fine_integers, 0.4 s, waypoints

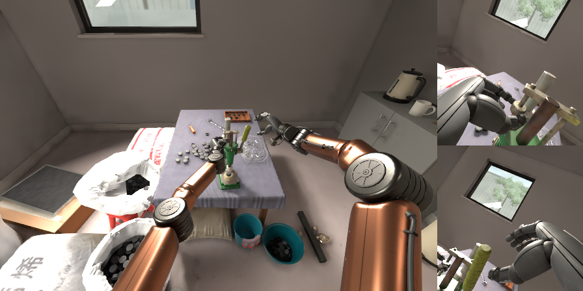R 734 -188 462, 55 53 -64, 72 9 69, 50, tips 12 8 105, 18 71 105, 3 71 105, -10 72 102. L 823 -46 330, 74 -63 -23, -65 -76 0, 12, tips 13 -22 104, 13 -56 105, 5 -36 62, -8 -34 55. Camera 67 -2 881, 79 -2 -62, -2 -100 0
73413,-18767,46239,16001,21988,12463,5043,1222,795,10488,1765,7073,10499,340,7123,10531,-1044,7159,10227,82326,-4627,32975,20393,-7473,16166,1168,1259,-2170,10433,1267,-5553,10550,495,-3642,6162,-832,-3375,5514

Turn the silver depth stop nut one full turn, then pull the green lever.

73382,-18815,46287,16123,21919,12591,5069,1213,765,10488,1761,7091,10472,337,7110,10486,-1047,7139,10226,82330,-4663,32979,20763,-6950,16563,0,1384,-3952,9893,1557,-3657,9879,512,-3635,5998,-832,-3376,5321
